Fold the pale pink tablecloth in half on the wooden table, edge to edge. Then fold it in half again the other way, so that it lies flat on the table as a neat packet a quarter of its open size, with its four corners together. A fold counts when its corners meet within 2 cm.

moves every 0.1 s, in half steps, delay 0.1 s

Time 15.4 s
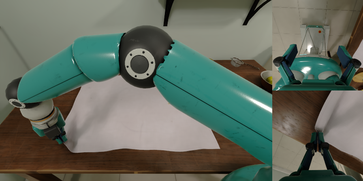C544 R432610308493600502582505557002e502527298 L477569227500600500501500600096e527490178

R565436503490520503500
R569434502488522502500
R574434500488522502500
R575436502487522500500
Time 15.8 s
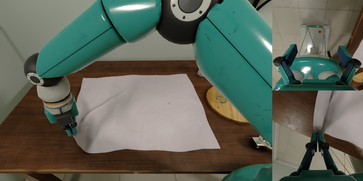C544 R446597308490599496589511544002e515510302 L477569227500600500501500600096e527490179

R578436502487522500500
R578438502487522500500
R579440501486522499500
R579442501486524499500
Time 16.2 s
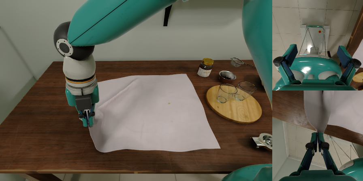C544 R463584309487599489595515527002e533497303 L477569227500600500501500600096e527490179

R582446501486524499500
R585450501485524497500
R586454503485526497500
R589462503485526497500
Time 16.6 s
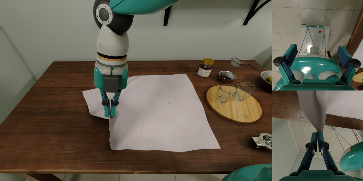C544 R482573309485597481598517507002e551488302 L477569227500600500501500600096e527490179

R593468502483526496500
R595476501482526494500
R593482502482526494500
R596488502484526493500
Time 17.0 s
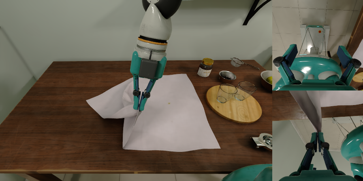C544 R502567309482594472598514484002e569482297 L477569227500600500501500600096e527490179

R596494502484526493500
R596502502482526491500
R596512502482526491500
R593522502482526491500
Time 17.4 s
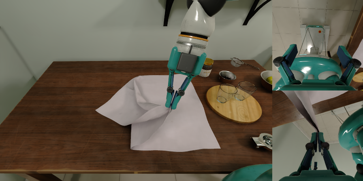C544 R523567309479591464593506463002e580480287 L478569227500600500501500600096e527490179

R591530502482524491500
R586540503482522491500
R582550504484520490500
R576558504487518490500
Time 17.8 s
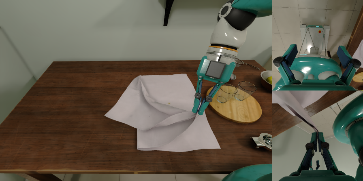C544 R542574309476586456584496446002e577478282 L477569227500600500501500600096e527490179

R571566503488516492500
R565568503488514492500
R558566503489512491500
R547556502492508494500
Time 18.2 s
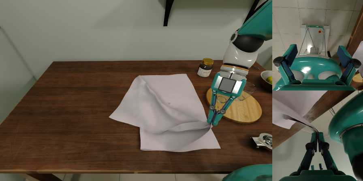C544 R557589309474583450576486437002e573481294 L477569227500600500501500600096e527490178

R537542500495506497500
R521522500497504497500
hold
hold
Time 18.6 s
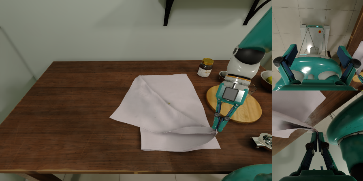C544 R563597309474582448573482434002e573486305 L478569227500600500501500600096e527490178

R500498500
R503502500
R509514498
R517526496498500501500
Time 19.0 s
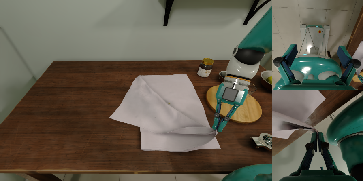C544 R564597309474582448573482435002e574486305 L478569227500600500501500600096e527490178

R523538496
R526546496497500500500
R527550498
R524552501
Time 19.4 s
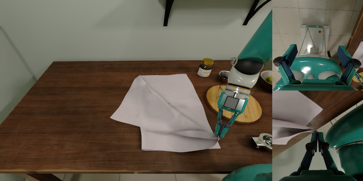C544 R568607308474581447573481435002e576491313 L478569227500600500501500600096e527490179

R520548499
R516540500
R511530501
R508522501502500499512
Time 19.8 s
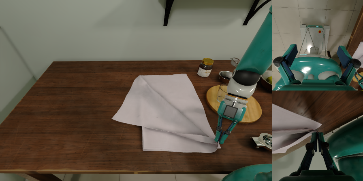C544 R572617308474580447573481435002e579499323 L478569227500600500501500600096e527490178

R507510499
R507500496500500500526
R506496495
R505494493
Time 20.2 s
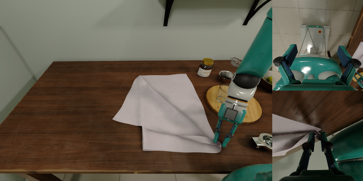C544 R574619308474581447573481435021e581502326 L478569227500600500501500600096e527490178

R508494494
R509492492
R506486492
R503476495
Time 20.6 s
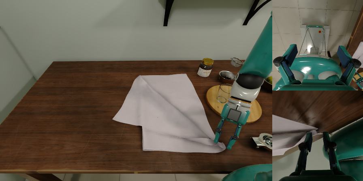C544 R575618306474581447573481435028e581501325 L478569227500600500501500600096e527490179

R498466501
R495460504
R498472504
hold
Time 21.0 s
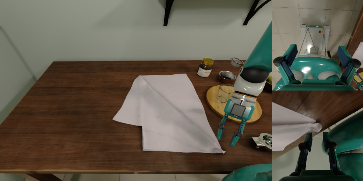C544 R575611307474581447573481435028e580496319 L477569227500600500501500600096e527490179

R500498500
hold
hold
hold
R475486508505492503500
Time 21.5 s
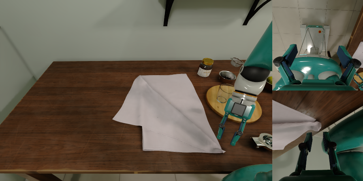C544 R575611306474581447573481435028e579495318 L477569227500600500501500600096e527490179

R448472516511486504500
R427466519517482504500
R417470523519480507500
R413476527519476507500
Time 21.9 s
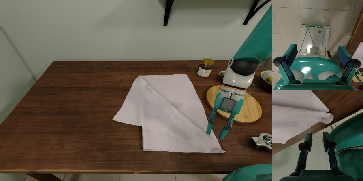C544 R563606310478585452581489442028e574490312 L477569227500600500501500600096e527490178

R410484527522476508500
R405492528522476508500
R405496528521474506500
R405498528519474504500
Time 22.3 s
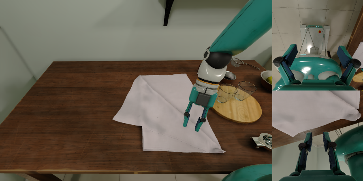C544 R543603316483591462591500458028e569487306 L478569227500600500501500600096e527490178

R404498529519474504500
R404498529519472504500
R404500529519472504500
R404500529518472503500
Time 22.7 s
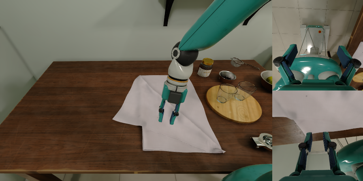C544 R522603322488595473597507479028e563489309 L477569227500600500501500600096e527490178

R404500529518472500500
R405500528518472500500
R405500528518470500503
R405506528517470499500
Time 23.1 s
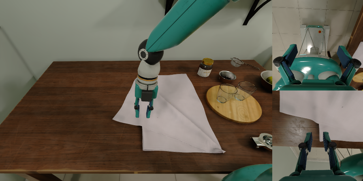C544 R501603329493598484600508501028e551494313 L477569227500600500501500600096e527490178

R407514526516472497500
R413524527516474497500
R418530524513476497500
R433532520512478498500
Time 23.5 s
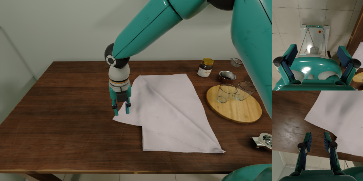C544 R481607335498600495597503523031e536503315 L477569227500600500501500600096e527490178

R449530514509484498500
R474516509506492498500
R493502504503496500500
hold
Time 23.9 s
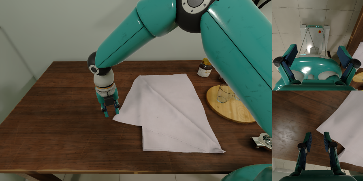C544 R471613338501600500594499533031e525512316 L477569227500600500501500600096e527490178

hold
hold
hold
R503516500500504500500
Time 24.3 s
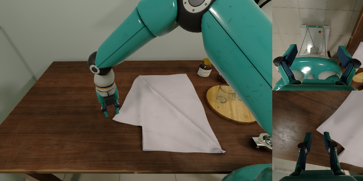C544 R471613338500600500594500533031e525512316 L477569227500600500501500600096e527490179

R503532500500506500500
R501538502
R500536500500502500500
R502528499
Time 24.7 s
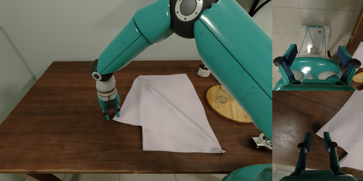C544 R471620338500600500595500531031e524515317 L477569227500600500501500600096e527490179

R503520500501502502491
R504508502
R508506504500500500484
R510506502
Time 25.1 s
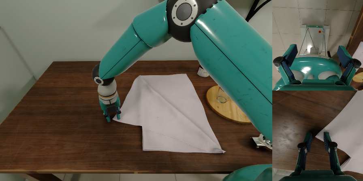C544 R472623338500600501596500530030e522517318 L478569227500600500501500600096e527490178

R508506504498500501482
R507506502
R507506502498500501495
R510506502
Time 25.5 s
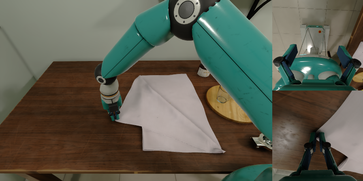C544 R474623338500600500596500530006e523517319 L478569227500600500501500600096e527490179

R510506502
R507504502
R506502500
hold
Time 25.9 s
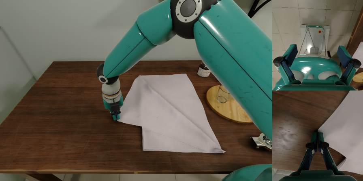C544 R475623339500600500596500530001e524516319 L477569227500600500501500600096e527490179

R504498502
R510488505
R515476511500498500500
R521460516
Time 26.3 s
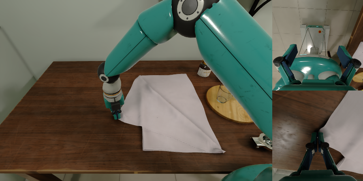C544 R476622340500600500595500530001e525515319 L477569227500600500501500600096e527490178

R525454518500498500500
R525452521
R524458519500498500500
R515474511
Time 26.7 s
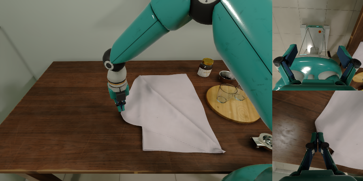C544 R481612344500600500595500531001e531510319 L477569227500600500501500600096e527490179

hold
hold
hold
hold
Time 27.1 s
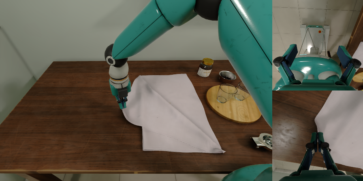C544 R482610345500600500595500532001e533508319 L477569227500600500501500600096e527490179

hold
R515480511
R529460522500498500500
R541446530500496500500
R548440538
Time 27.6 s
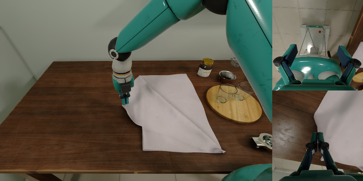C544 R486605348500600500594500533001e536505318 L477569227500600500501500600096e527490178

R552436543500496500500
R553436544500496500500
R557438546499496498500
R557440546499496498500
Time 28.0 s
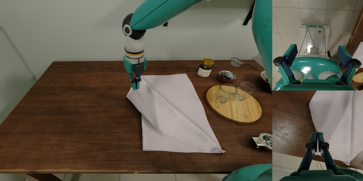C544 R498591357499600500594501535001e546499317 L477569227500600500501500600096e527490179

R558444547500496500500
R560446549502496499500
R564452551502496499500
R565458552500494500500
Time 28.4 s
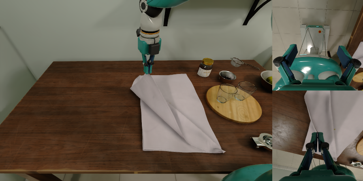C544 R511579368500600500592500538001e553496316 L477569227500600500501500600096e527490179

R568468555500494500500
R569474557500496500500
R572482557499496498500
R573488559500494497500
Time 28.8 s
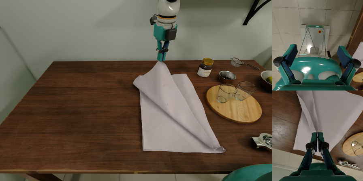C544 R526573380499600500591501542001e559496318 L477569227500600500501500600096e527490179

R573498559502494499500
R572508557502494499500
R569522557500496500500
R568532555500496500500
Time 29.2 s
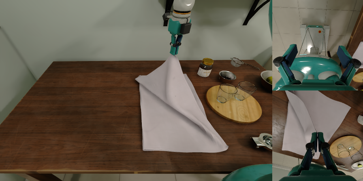C544 R542574392500600500589500546001e562500324 L478569227500600500501500600096e527490178

R562542552502496499500
R557550546502496499500
R551556541502496499500
R543558535501496502500
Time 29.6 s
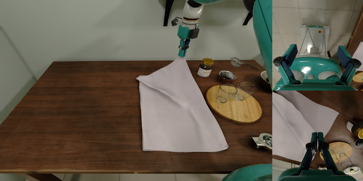C544 R556584403500600499587500549001e565510333 L477569227500600500501500600096e527490178

R533552527
R525540521502498499500
R513520510
hold
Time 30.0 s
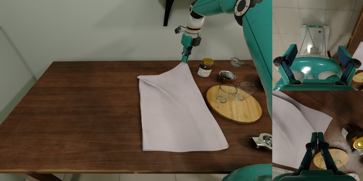C544 R562595409500600500586500550001e568519339 L478569227500600500501500600096e527490178

R500496500
hold
hold
hold
hold
